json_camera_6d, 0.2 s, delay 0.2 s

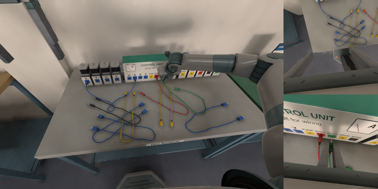R 154 -113 814, -6 19 98, 99 -9 7, 12. L -302 -108 316, 0 66 75, 99 -9 8, 128. Base. Camera 591, 0 -66 -75
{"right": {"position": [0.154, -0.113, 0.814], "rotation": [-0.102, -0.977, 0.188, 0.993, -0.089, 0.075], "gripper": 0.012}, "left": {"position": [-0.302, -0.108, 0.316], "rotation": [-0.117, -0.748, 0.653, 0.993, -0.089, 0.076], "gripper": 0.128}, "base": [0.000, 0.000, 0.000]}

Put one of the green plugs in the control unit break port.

{"right": {"position": [0.154, -0.115, 0.815], "rotation": [-0.102, -0.978, 0.181, 0.993, -0.090, 0.074], "gripper": 0.000}, "left": {"position": [-0.302, -0.108, 0.316], "rotation": [-0.117, -0.748, 0.653, 0.993, -0.089, 0.076], "gripper": 0.128}, "base": [0.000, 0.000, 0.000]}
